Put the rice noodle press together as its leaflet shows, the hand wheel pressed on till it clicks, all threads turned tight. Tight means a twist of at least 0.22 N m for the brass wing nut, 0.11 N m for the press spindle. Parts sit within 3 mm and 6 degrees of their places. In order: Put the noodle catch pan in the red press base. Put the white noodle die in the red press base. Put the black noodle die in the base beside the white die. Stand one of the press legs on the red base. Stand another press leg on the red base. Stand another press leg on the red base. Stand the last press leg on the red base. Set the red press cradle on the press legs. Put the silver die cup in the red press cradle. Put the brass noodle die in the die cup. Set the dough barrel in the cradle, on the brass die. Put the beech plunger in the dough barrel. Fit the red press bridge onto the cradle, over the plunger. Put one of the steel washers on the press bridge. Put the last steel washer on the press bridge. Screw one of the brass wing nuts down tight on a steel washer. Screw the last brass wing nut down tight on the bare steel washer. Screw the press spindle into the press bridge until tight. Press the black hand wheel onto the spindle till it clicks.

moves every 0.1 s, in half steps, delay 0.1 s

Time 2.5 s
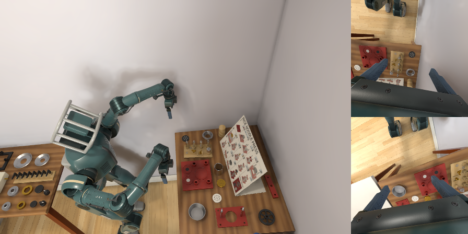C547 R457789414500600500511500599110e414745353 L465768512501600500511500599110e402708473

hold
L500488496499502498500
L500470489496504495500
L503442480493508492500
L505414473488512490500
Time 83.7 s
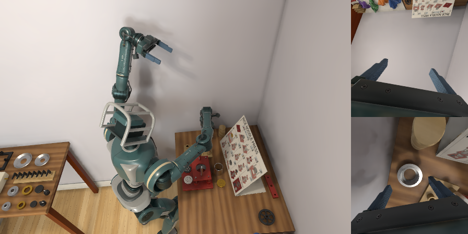C547 R523838522500600500553500415096e512770449 L473650488581539456543511589110e405696488

hold
hold
R503490484500502500500
R505478468500504500500
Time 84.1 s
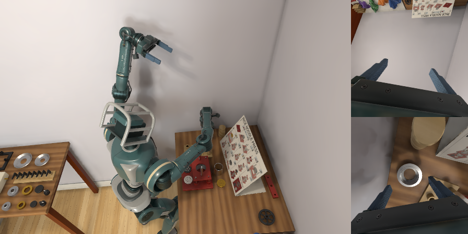C547 R523838521500600500553500415096e512770448 L473650488581539456543511589110e405696488

R507462444500508500500
R508452429500510500500
R510448424500510500500
R508454431498508501500
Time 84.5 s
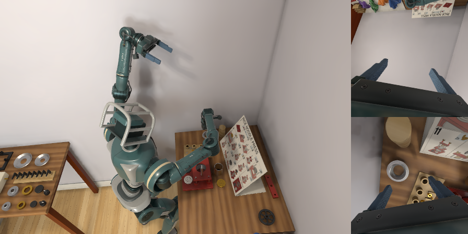C547 R524830509501600501548500412096e521764437 L473650488581539456543511589110e405696488

R504466449498506501500
R503478467
R501490485501502502500
hold
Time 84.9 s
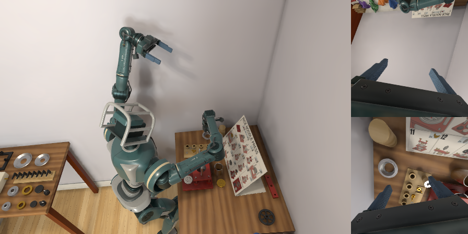C547 R525823499501600500544500410096e526758425 L473650488581539456543511589110e405696488

hold
hold
hold
B499500501
B498498511
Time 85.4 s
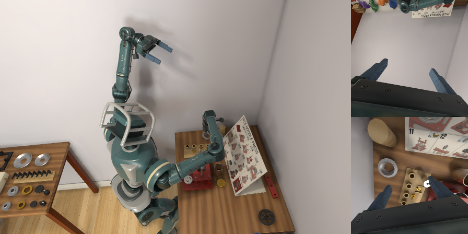C547 R525823499500600501544501410096e526758425 L473650488581539456543511589110e405696488

B496495528
B494492545
B492491552
B492492550
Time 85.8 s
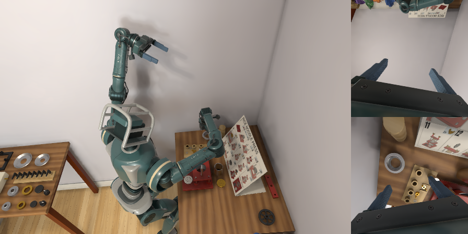C547 R520823505500600500550501414096e527758431 L469650491584539462537511592110e401696485

B494494537
B497497518
hold
hold
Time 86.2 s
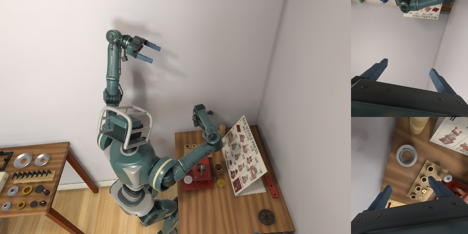C547 R511823513500600500560500420096e526758440 L461650493588539472526511596110e395696480

hold
hold
R509508507500502500500
R523520515500504500500
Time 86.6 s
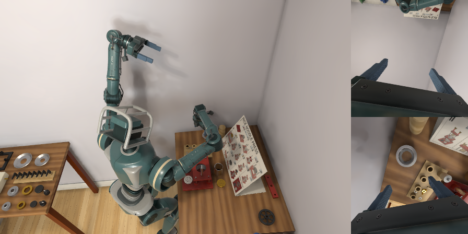C547 R511823513500600500559501419096e526758440 L462650493588539471527511596110e395696481

R538536526500506500500
R549546535500508500500
R549550535500510500500
R542546527500508500500
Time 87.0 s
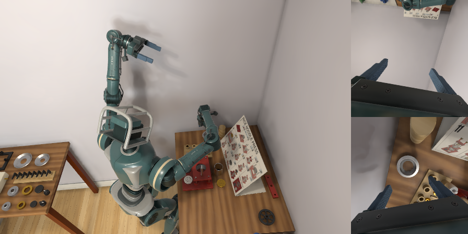C547 R520831519499600500555500417096e524763444 L462650493588539471527511596110e395696481

R525534516
R511524507
R503512503
hold
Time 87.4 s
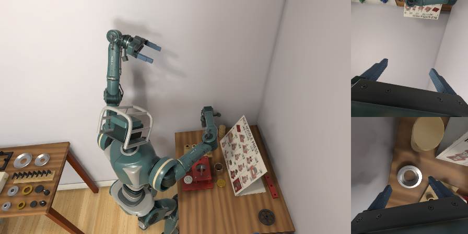C547 R524838522499600500553500415096e521768448 L462650493588539471527511596110e395696481

R500500500
hold
R500502500
R500512500
R500526500
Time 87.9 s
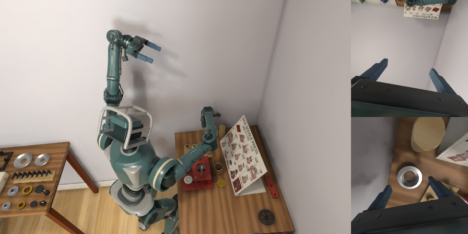C547 R524839522500600500553500415096e521769448 L462650493588539471527511596110e395696481

R500540500
R500546500
R500538500
R498524501
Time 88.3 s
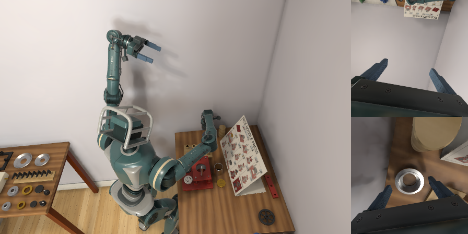C547 R524847522499600500553500415096e520773449 L462650493588539471527511596110e395696481

R500512500
R500508500
hold
hold
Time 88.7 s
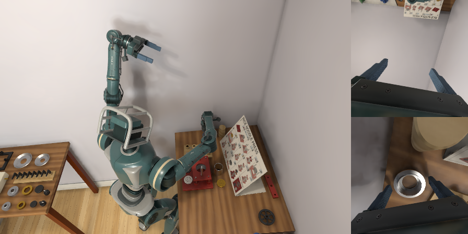C547 R524850522500600500553500415096e519775450 L462650493588539471527511596110e395696481

R500500500500500500460
R500500500500500500460
R500500500500500500460
R500500500500500500460
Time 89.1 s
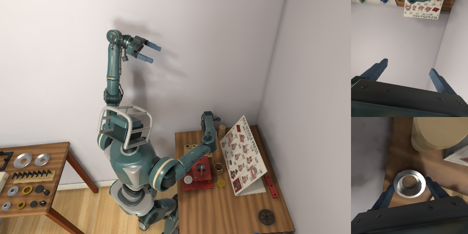C547 R524850522500600500553500415080e519775450 L462650493588539471527511596110e395696481

R500500500500500500490
R500500500500500500490
R500496500500500500490
R500480500
R499460496
R489440481500490500500
